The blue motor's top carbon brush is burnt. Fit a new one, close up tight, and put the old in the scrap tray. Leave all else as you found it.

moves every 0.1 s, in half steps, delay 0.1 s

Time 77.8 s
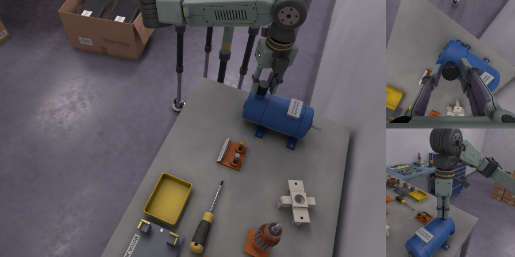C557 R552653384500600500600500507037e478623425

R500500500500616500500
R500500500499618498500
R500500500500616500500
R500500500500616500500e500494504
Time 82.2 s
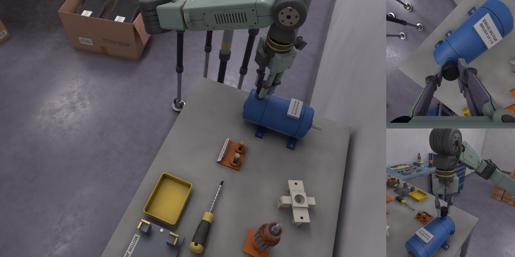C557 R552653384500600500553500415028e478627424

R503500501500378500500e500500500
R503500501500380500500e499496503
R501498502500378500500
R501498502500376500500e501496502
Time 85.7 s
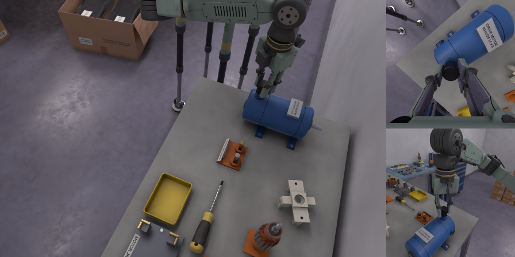C557 R552653384500600500560500420028e478620427

R500500500502390499500
R502500499502392499500
R502500499500392500500
R502500499500392500500
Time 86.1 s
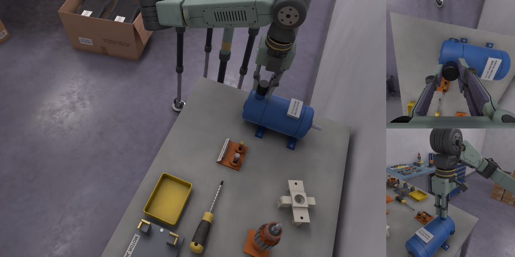C557 R552653384500600500597500477028e478625425

R502498499500392500500e503496501
R500498500500392500500
R500498500500398500500
R500500500500436500500
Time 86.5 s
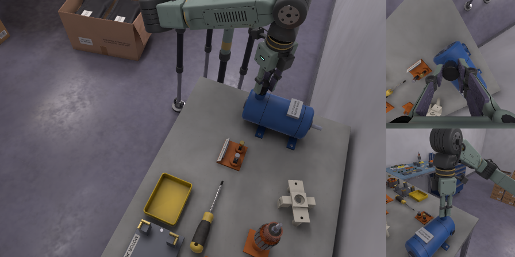C557 R552653384500600500585500553028e479627424

R500500500500476500500
hold
hold
R502484499
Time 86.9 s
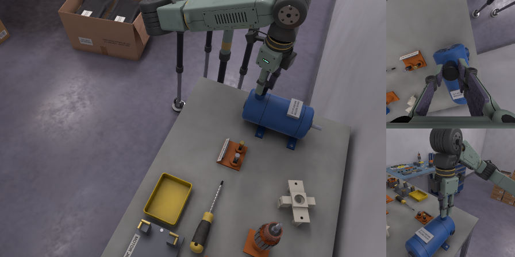C557 R552653384500600500566500575028e479628423

R500466500
R498448501500506500500
R493442504500514500500
R477458512500524500500e487466518
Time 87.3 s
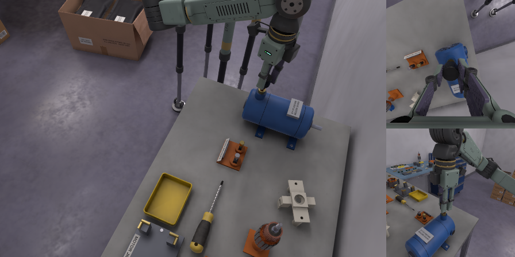C557 R551645384500600500568500573028e481625424

R456480520498532501500
R443504524500538500500
R441522525502544499500
R436546528503556501500
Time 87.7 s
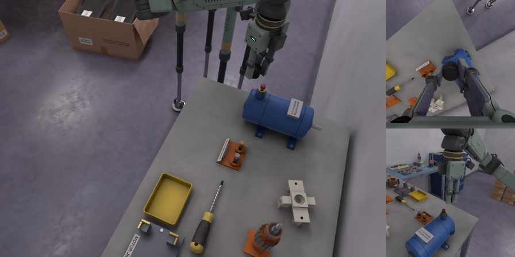C557 R542642388500600499584500554028e473620428

R427566532501570502500
R429588533500580500500
R440604528502586499500
R458612519502582499500
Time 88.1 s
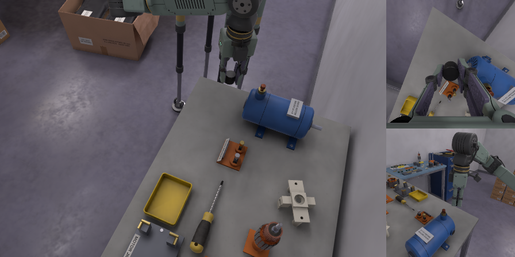C557 R528657395500600499600500505028e455624435

R470614513502578499500
R483598506502562499500
R493580504500546500500
R498558501500528500500
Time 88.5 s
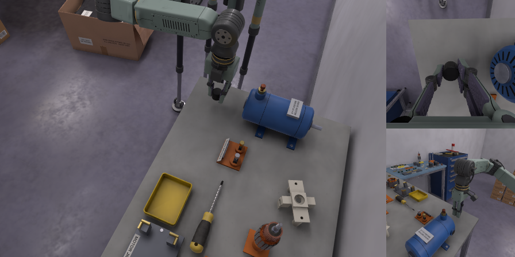C557 R522679397500600501590500456028e444630439

R500540500500514500500
R499522498
R500512500
R500504500
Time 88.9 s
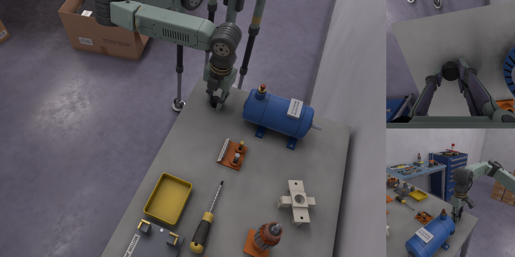C557 R522687397500600500585501447028e443633438

R500502500500500500500
hold
R500502500500500500500
R500500500
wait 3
R500500500500500500519
hold
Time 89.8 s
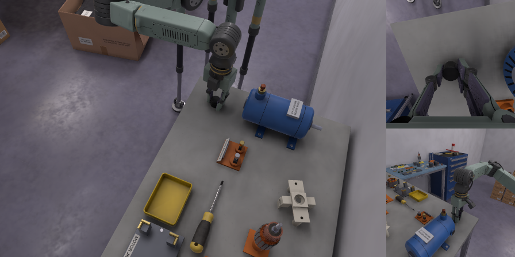C557 R522687397500600500585500447028e443633439

hold
hold
hold
hold
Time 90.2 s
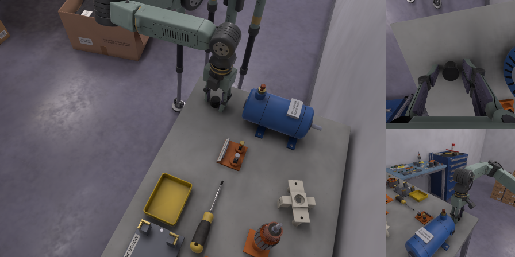C557 R522687397500600500585500447047e442633439

hold
R500490500
R500476500500500500481
R500452500500508500500
R502432499500520500500
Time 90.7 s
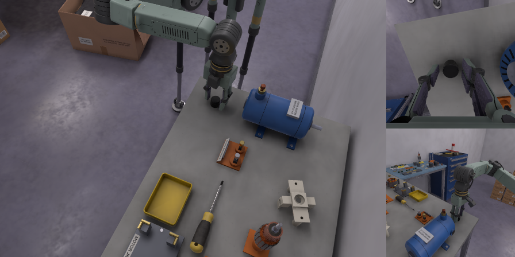C557 R522685397500600500585500447047e443632439

R511408495500544500500
R521396492500566500500e537452497
R538390486500582500500e555450488
R552398479500590500500e569460477
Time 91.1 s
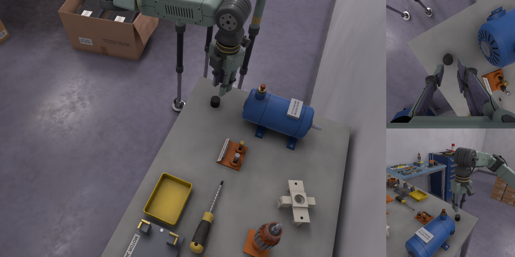C557 R525664396500600500560500420028e447623440

R564414472500588500500e582464472
R570434470500580500500e584480467
R563454470500564500500e578488472
R553470476500548500500e563488482
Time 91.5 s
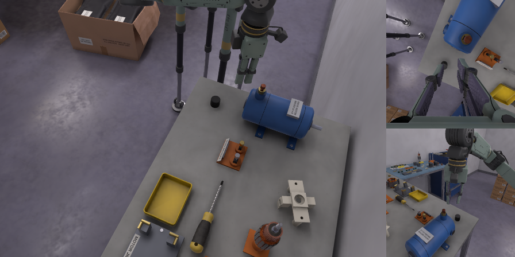C557 R538647390500600500503500400028e463616435

R551482477498544501500
R553490476498542501500
R544510480500536500500
R525528487500528500500e518516487
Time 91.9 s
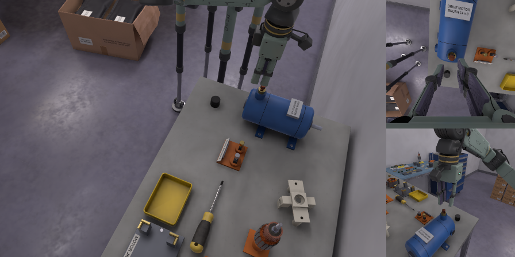C557 R549643385500600501472500404028e477613432

R511538495497518499500e497532481
R504538498e487532484
R502528499
R500516500500498500480
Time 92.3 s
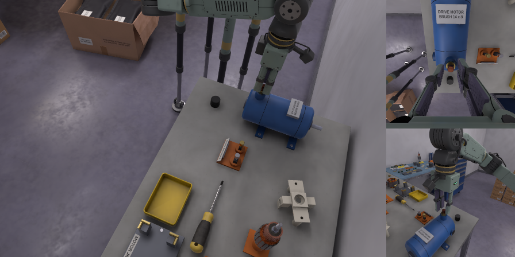C557 R552651384500600500461500408028e478618428

hold
hold
hold
hold
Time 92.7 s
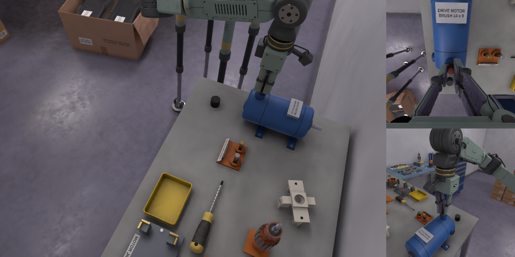C557 R552652384500600500462500407012e478619428

R500500500
hold
hold
R500486500
R500470500
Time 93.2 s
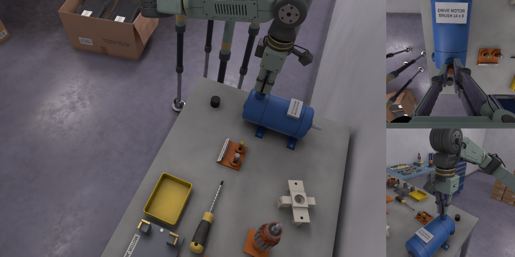C557 R552652384500600500462500407011e478619428

R500446500
R495432498
R477438494
R458458487
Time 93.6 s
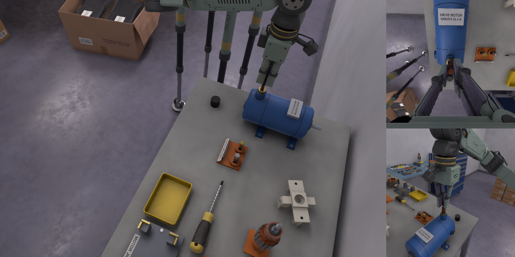C557 R551642384500600500462500407011e481615430

R445482480
R444504481
R433528478
R422548474
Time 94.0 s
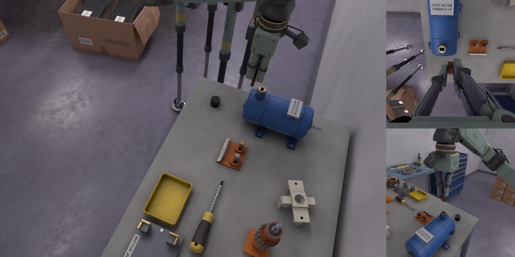C557 R541637381500600500462500407011e476613432

R422572474
R436592479
R452608484
R468610489
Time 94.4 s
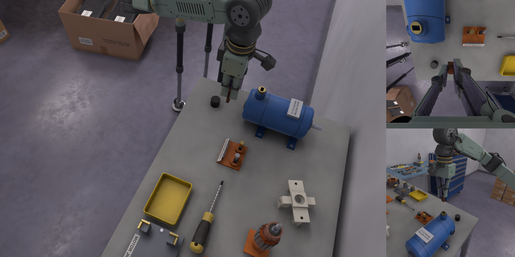C557 R526652375500600500462500407011e463621432

R479604495
R490590498
R497566499
R497548499
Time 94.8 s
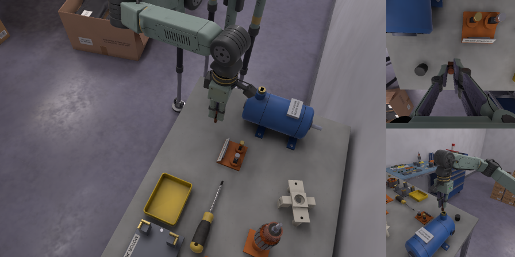C557 R521673374500600500462500407011e454631432

R500526500
R500512500
R500502500
hold
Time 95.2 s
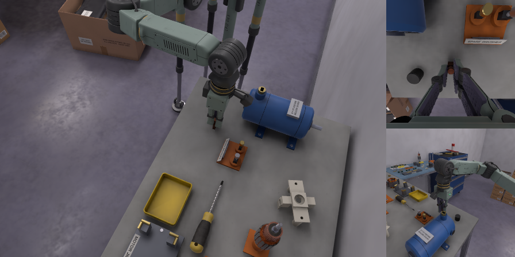C557 R521680374500600500462500407011e453634431

hold
R500500500500500500516
hold
hold
hold
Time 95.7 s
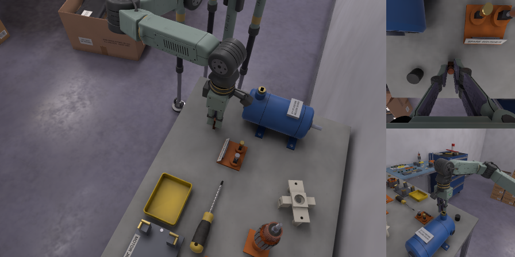C557 R521680374500600500462500407016e453634431

hold
hold
R500492500
R500478500
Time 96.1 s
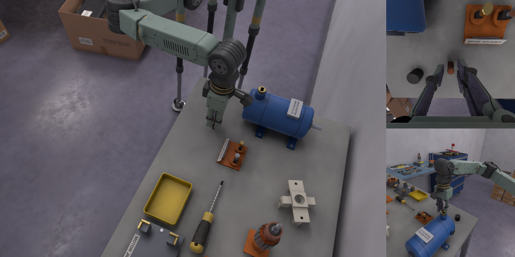C557 R521680374500600500462500407027e453634431

R504460498500500500503
R506446495
R521446476
R545454446
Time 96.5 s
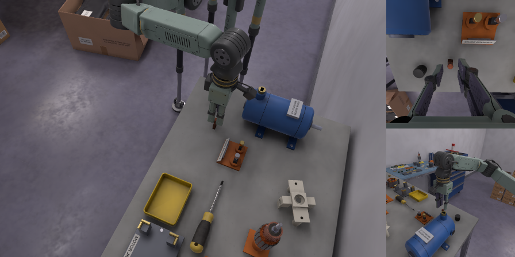C557 R522673373500600500462500407030e455630431

R562470427
R568484421
R556500434
R539514453
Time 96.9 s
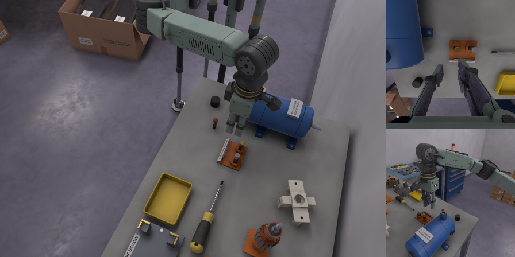C557 R535665358500600501462501407030e474628424

R522518473
R510516488
R503510496
hold
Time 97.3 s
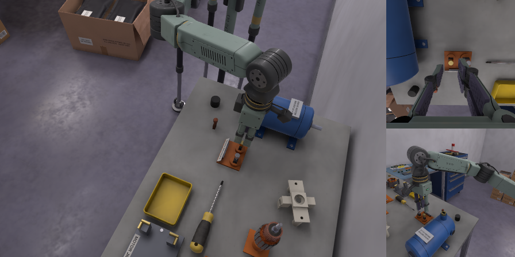C557 R539668354500600500462500407030e484630421

hold
hold
R498516501500498500497
R498532501
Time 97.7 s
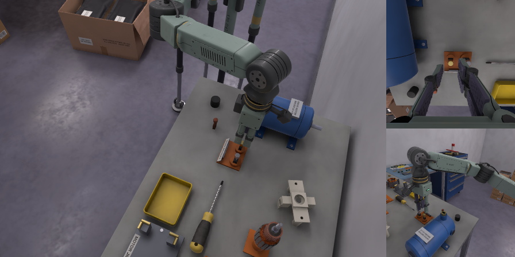C557 R539669354500600500462500407030e484630421

R498544501
R500542500
R500530500
R500516500
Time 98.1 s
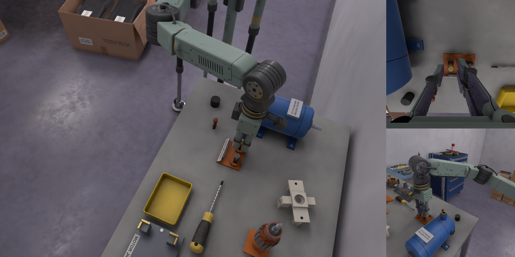C557 R539677354500600500463500407027e481634421

R500506500
hold
hold
R500500500500498500481
hold
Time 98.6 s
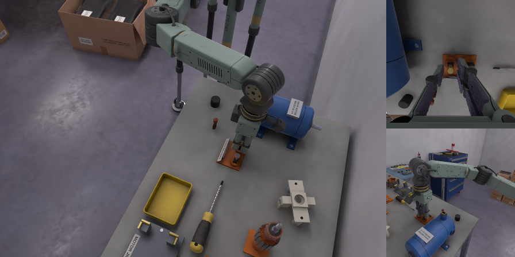C557 R538679354500600500463500407027e480635420

hold
hold
hold
hold
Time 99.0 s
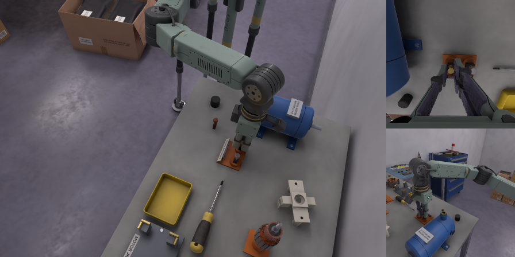C557 R538679354500600500464500407013e480635420

hold
R500500500500500500496
hold
hold
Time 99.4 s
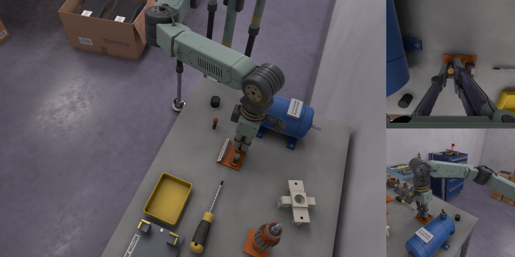C557 R538679354500600500464500407012e480635420

hold
hold
R500484500
R501464502
R502432504
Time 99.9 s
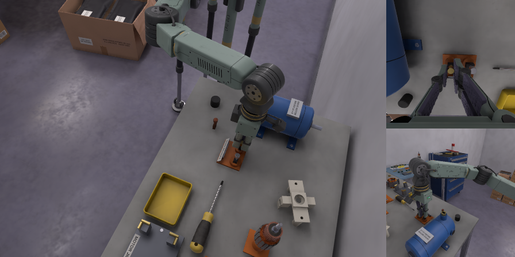C557 R538678354500600500464500407011e481635421

R504406507500502500500
R511386521
R516384537
R524394557
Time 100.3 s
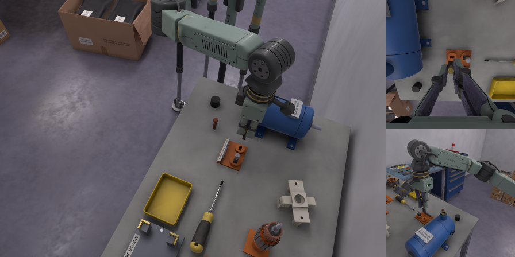C557 R540660356500600500463500407011e486626423

R531408572
R532432573
R530454568502502499500
R527474563
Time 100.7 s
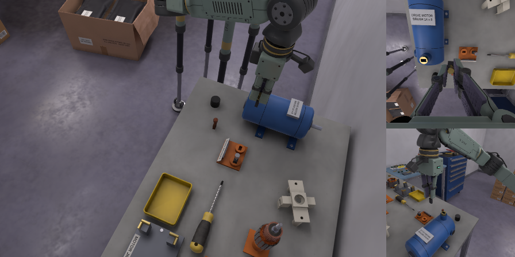C557 R545640369500600499463499407011e487616428

R524484557
R520498548
R517510538
R511514521
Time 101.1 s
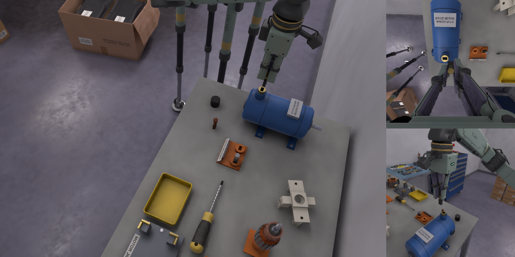C557 R550636381500600499462500407011e484613430

R504510507
R501506502
hold
hold
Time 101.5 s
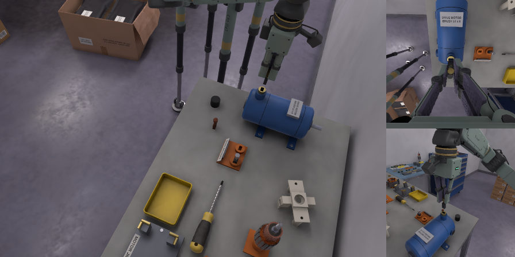C557 R552638384500600500462500407011e483613430

hold
R499502498
R499508498
R498510501
R498512501
R500510500500498500500
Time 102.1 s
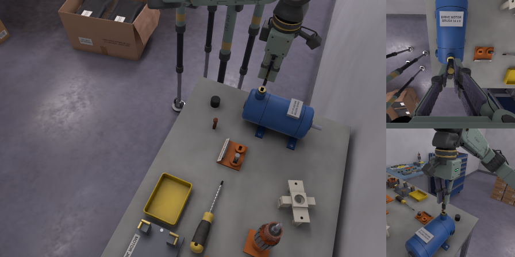C557 R552639384500600500462500407011e482614430

R500512500
R500512500
R498510501
R498510501
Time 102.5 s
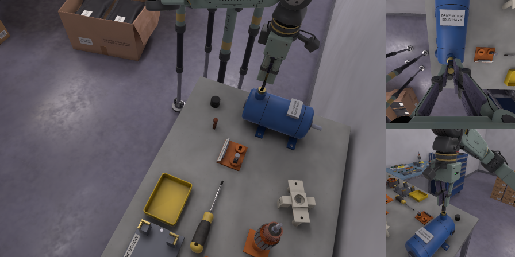C557 R552642384500600500463500407011e481615429

R500510500
R500510500
R500510500
R500512500
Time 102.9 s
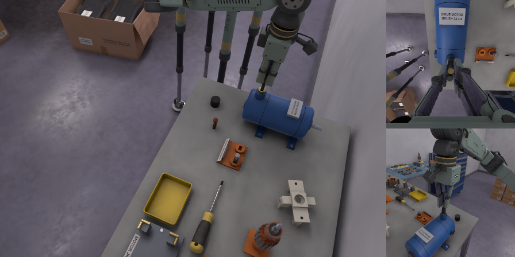C557 R551644384500600500463500407011e480616429

R500512500
R500512500
R500516500
R500512500
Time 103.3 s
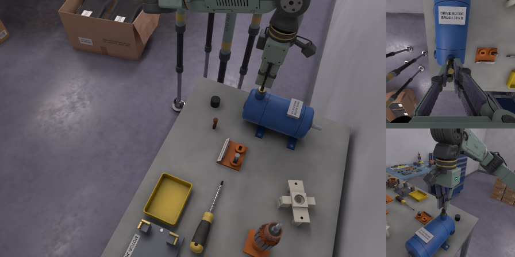C557 R551647384500600500463500407011e479617429

R500510500
R500510500
R500510500
R500510500
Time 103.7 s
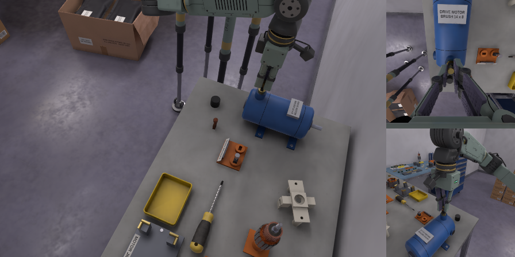C557 R551649384500600500463500407011e478618428

R500512500
R500512500
R500512500
R500508500
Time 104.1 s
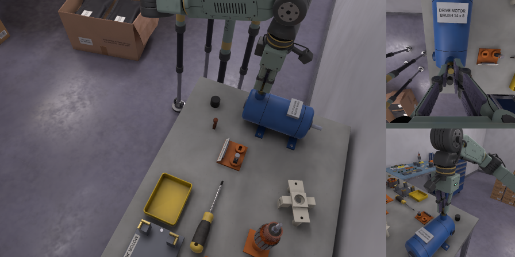C557 R552651384500600500463500407011e478619428

hold
hold
R500500500500500500517
hold
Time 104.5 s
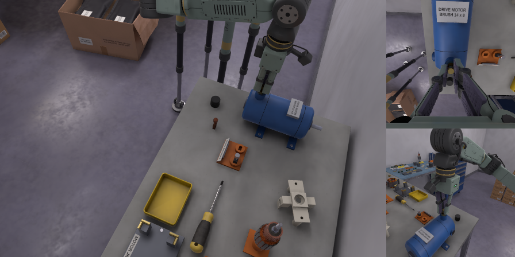C557 R552652384500600500463500407011e477619428

hold
hold
hold
hold
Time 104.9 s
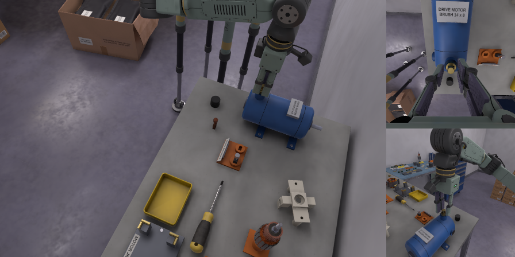C557 R551652384500600500463500407028e477619428

R500494500
R500482500
R498468501500496500524
R496458502500488500500
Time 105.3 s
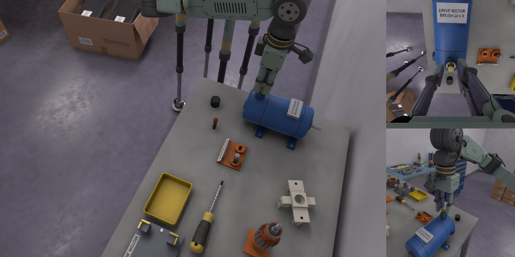C557 R551650384500600500463500407028e478618428

R486462507500476500500
R465478515500466500500
R448496521500458500500
R445512523500454500500
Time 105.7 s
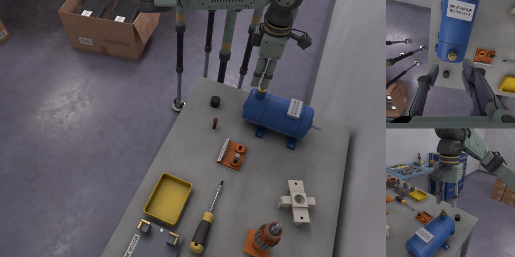C557 R547644387500600500482500402052e476616430

R441528525501444502500
R434544529501430502500
R428562531500418500500e416548515
R432578530502410499500e415548522
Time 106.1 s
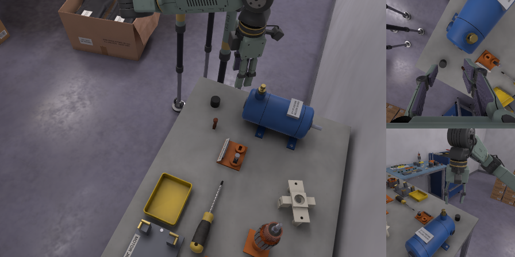C557 R533650392500600499526499404052e462622432

R443586524503412501500e428534530
R463584516501426502500e449536519
R480568510501446502500e469530509
R491552504500462500500e482510509
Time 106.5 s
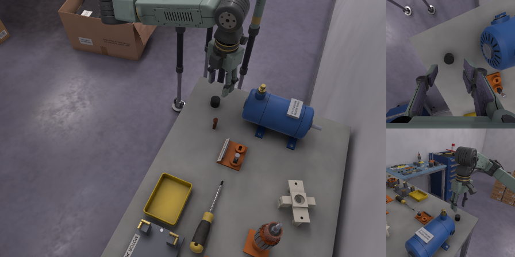C557 R523668397500600499575500434052e447631436

R496536502502476499500e489496510
R498520501500488500500
R500512500500494500500
hold
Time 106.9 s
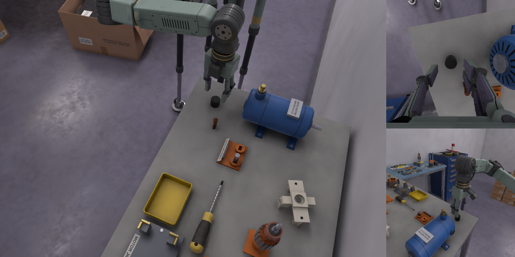C557 R522675397500600500585500447052e444632438

hold
hold
R499510498500500500495
R499522498
R499540498
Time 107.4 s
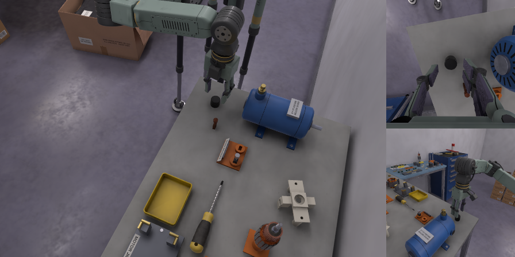C557 R522676397500600500585500447049e444633438

R500550500
R501546502
R500532500
R500518500
